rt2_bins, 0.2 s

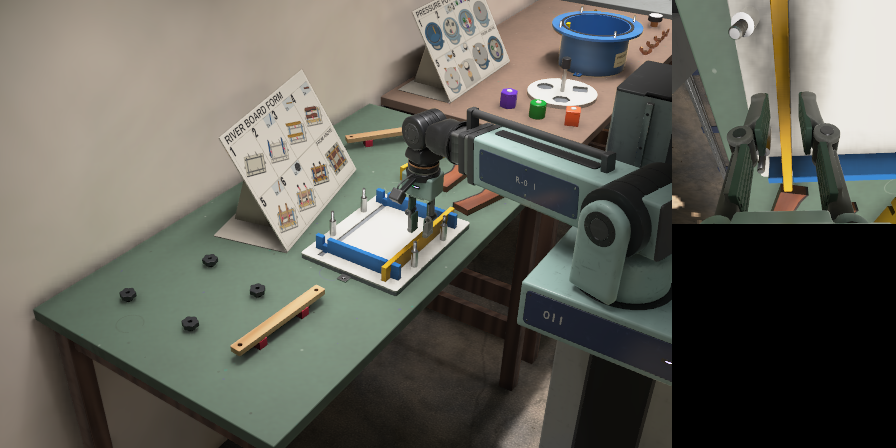R -93 -461 69, 0 -1 -100, 1 -100 1, 24. Base. Camera 1165 264 994, -67 -51 -54, -59 80 -1

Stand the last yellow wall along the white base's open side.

0 128 128 146 128 128 128 192 128 128 128
